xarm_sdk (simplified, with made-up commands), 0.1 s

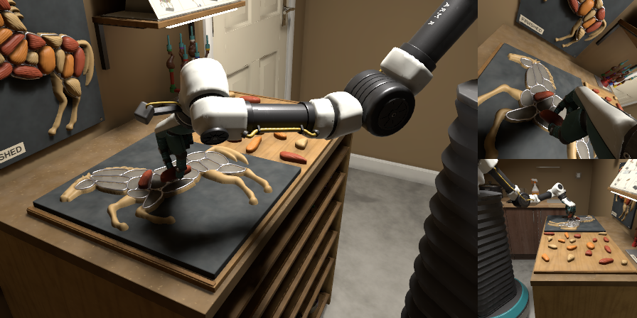R 549 -387 76, 0 -1 -100, 28 -96 0, 11, tips 15 28 124, 16 64 125, 7 45 63, -10 43 56, -22 42 51. Base. Camera 684 308 471, -32 -82 -47, -93 37 -1
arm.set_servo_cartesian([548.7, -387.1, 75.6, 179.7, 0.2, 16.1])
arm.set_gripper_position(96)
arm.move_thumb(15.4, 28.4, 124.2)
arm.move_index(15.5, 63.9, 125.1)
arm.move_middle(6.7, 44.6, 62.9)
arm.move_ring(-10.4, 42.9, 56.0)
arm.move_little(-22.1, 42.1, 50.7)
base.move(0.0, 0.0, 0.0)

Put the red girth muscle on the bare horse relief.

arm.set_servo_cartesian([547.8, -388.0, 76.6, 179.7, 0.2, 16.1])
arm.set_gripper_position(0)
arm.move_thumb(17.1, 40.3, 121.2)
arm.move_index(17.2, 53.1, 122.1)
arm.move_middle(6.7, 44.6, 62.8)
arm.move_ring(-10.6, 42.7, 55.9)
arm.move_little(-21.7, 42.1, 50.6)
base.move(0.2, -0.1, 0.0)
